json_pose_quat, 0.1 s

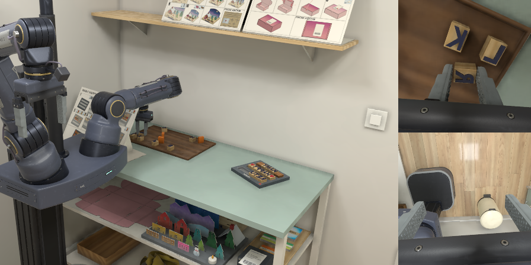R 387 -401 501, 0 0 -100, 0 -100 0, 110. L -128 664 31, 0 0 -100, -97 -24 0, 32. Base. Camera 1218 -1094 892, -46 81 -36, 86 51 5
{"right": {"position": [0.387, -0.401, 0.501], "rotation": [0.000, -1.000, 0.000, 0.001], "gripper": 0.110}, "left": {"position": [-0.128, 0.664, 0.031], "rotation": [0.002, 0.788, -0.616, -0.001], "gripper": 0.032}, "base": [0.000, 0.000, 0.000]}

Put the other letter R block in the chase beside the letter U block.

{"left": {"rotation": [0.001, 0.788, -0.616, -0.001], "gripper": 0.023}}
